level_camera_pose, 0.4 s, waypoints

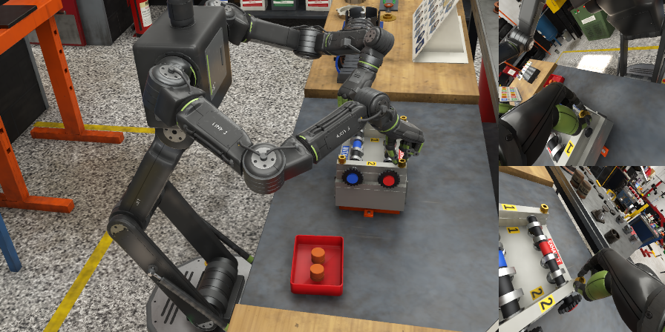R 318 858 1227, -1 100 0, 93 1 37, 1, tips 17 36 124, 16 60 125, 7 45 63, -10 43 56, -22 42 51. L 222 861 1468, -1 100 -1, 72 1 70, 3, tips 20 -35 124, 16 -61 125, 6 -45 63, -10 -43 56, -22 -42 51. Base. Camera 1026, -4 57 82, 100 7 0
R580715557499600500593501537001t500500500i500500500m500500500r500500500l500500500 L556715617499600499572501570003t500500500i500500500m500500500r500500500l500500500 B500500500

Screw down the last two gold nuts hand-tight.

R580714556500600499599500515009t496493500i500505500l501499501 L556715617500600500585500553008t500504500i500495500
